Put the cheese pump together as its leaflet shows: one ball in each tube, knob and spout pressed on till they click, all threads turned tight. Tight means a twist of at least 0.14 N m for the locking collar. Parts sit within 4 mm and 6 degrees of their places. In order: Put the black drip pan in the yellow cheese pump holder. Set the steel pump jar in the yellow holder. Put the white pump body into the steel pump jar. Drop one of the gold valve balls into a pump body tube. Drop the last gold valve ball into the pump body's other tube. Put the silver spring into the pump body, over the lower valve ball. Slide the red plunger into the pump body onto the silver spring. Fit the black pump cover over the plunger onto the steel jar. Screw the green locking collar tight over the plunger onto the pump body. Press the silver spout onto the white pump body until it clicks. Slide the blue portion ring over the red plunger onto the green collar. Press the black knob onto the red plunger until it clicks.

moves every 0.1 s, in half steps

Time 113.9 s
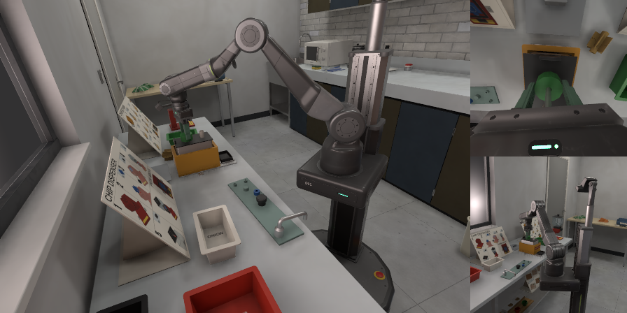C528 R433599503500600500461500592052e512503471

R503498499500610500500
R503498499500608500500
R503498499500608500500
R503498499498610499500
R503498499498610499500
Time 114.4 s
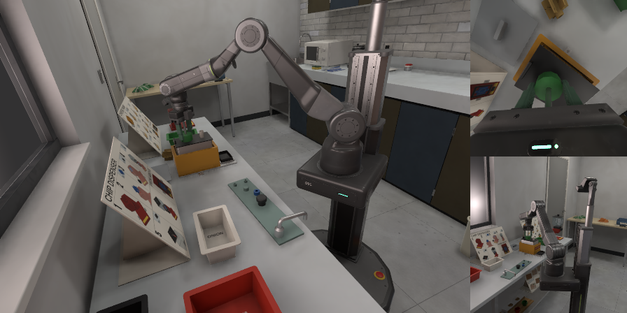C528 R433600503500600500557500582052e512503471

R503498499500610500500
R503498499500602500500
R503498499500564500500
R503498499500524500500
hold
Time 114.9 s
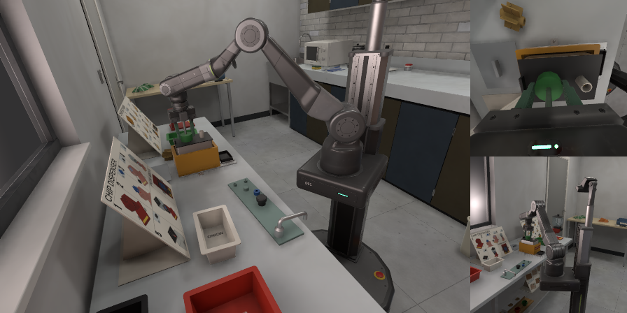C528 R433600503500600500593500537052e512503471

hold
R503496499500506500500
R503496499500510500500
R503498499500508500500
hold
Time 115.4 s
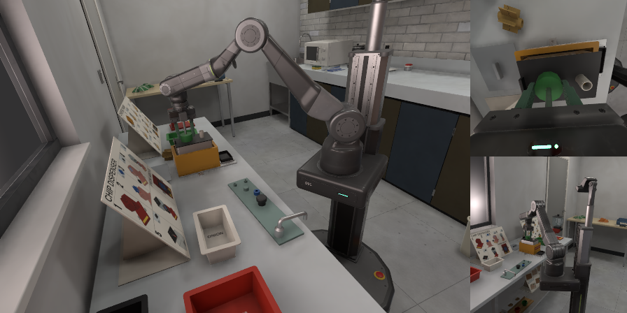C528 R433600503500600500595500532052e512503471

hold
R503498499500510500500
R503498499500518500500
R503496499500514500500
hold
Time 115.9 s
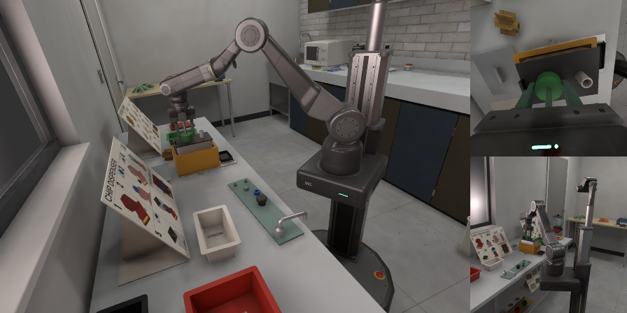C528 R433600503500600500597500524052e512503471

hold
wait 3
R502496501
hold
hold
hold
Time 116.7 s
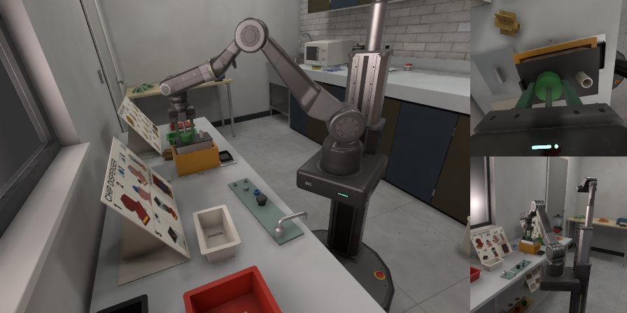C528 R433600504500600500597500524052e512503471

R503496499500516500500
R503496499500528500500
R503496499500522500500
hold
hold
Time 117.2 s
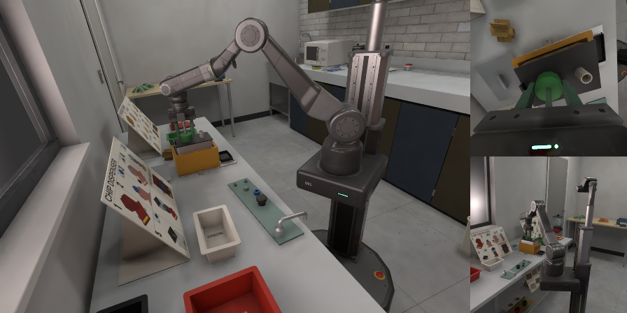C528 R433600504500600500599500510052e512503471

R503496499500500500512
hold
hold
hold
hold
hold
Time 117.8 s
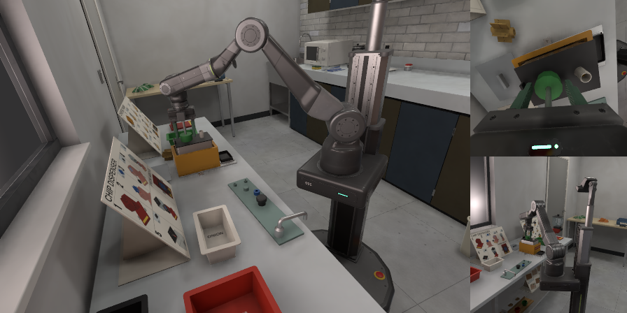C528 R433599504500600500599500510064e512503471

R503500499498494499500
R503498499500460500500
R502498501500422500500
R503498499500402500500
R503500499500398500500
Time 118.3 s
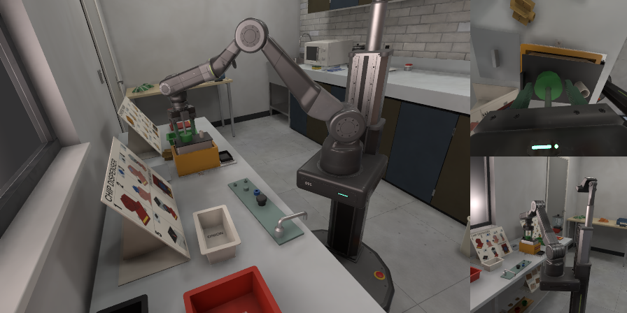C528 R433599504500600500578500562064e512503471

R503498499500398500500
R503498499500398500500
R502498501500398500500
R502498501500400500500
R503498499500400500500
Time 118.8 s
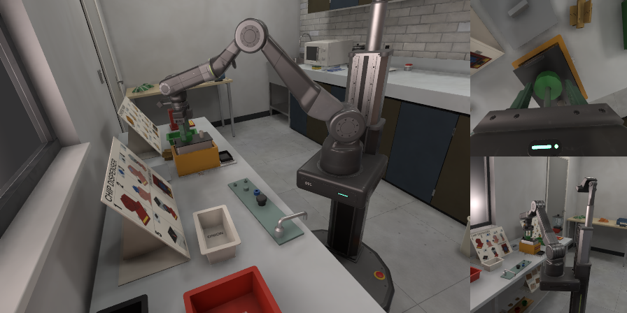C528 R433599504500600500497500600064e512503471

R503498499502398501500
R501498498501398503500
R503498499500400500500
R503498499500400500500
R503498499500406500500
